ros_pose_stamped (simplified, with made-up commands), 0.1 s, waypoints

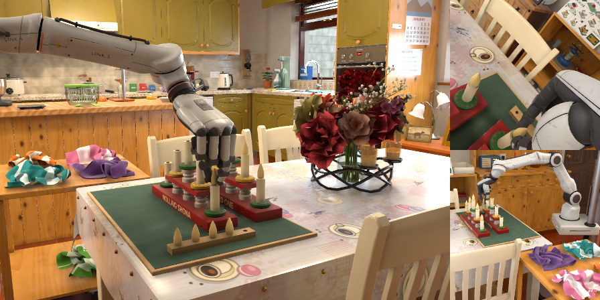R 753 97 902, 0 1 -100, 68 -73 -1, 3, tips 22 48 177, 23 80 178, 9 64 99, -14 59 88, -31 58 80. Camera 695 -863 1136, 8 98 -18, 100 -9 -1
pose: {position: {x: 0.7532, y: 0.0968, z: 0.9020}, orientation: {x: -0.930, y: -0.368, z: -0.002, w: 0.006}}
gripper: {position: 0.0028}
thumb: {thumb_x: 0.0218, thumb_y: 0.0479, thumb_z: 0.1768}
index: {index_x: 0.0234, index_y: 0.0805, index_z: 0.1782}
middle: {middle_x: 0.0095, middle_y: 0.0636, middle_z: 0.0993}
ring: {ring_x: -0.0138, ring_y: 0.0588, ring_z: 0.0883}
little: {little_x: -0.0311, little_y: 0.0576, little_z: 0.0796}

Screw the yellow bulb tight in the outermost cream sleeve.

pose: {position: {x: 0.7537, y: 0.0981, z: 0.9021}, orientation: {x: -0.930, y: -0.366, z: 0.001, w: 0.001}}
gripper: {position: 0.0098}
thumb: {thumb_x: 0.0151, thumb_y: 0.0447, thumb_z: 0.1767}
index: {index_x: 0.0299, index_y: 0.0846, index_z: 0.1782}
middle: {middle_x: 0.0094, middle_y: 0.0635, middle_z: 0.0988}
little: {little_x: -0.0306, little_y: 0.0577, little_z: 0.0792}
